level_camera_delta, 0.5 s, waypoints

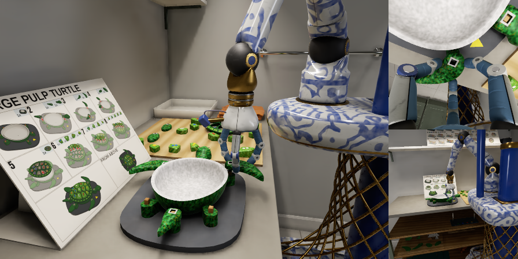R 110 275 614, 1 100 1, 32 -1 95, 45, tips 0 -31 147, 26 15 146, -26 15 146. Base. Camera 1149, 0 29 96, 100 1 0

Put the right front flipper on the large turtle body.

R497509498500500500485t500515495i485490494m515490493 B500500500
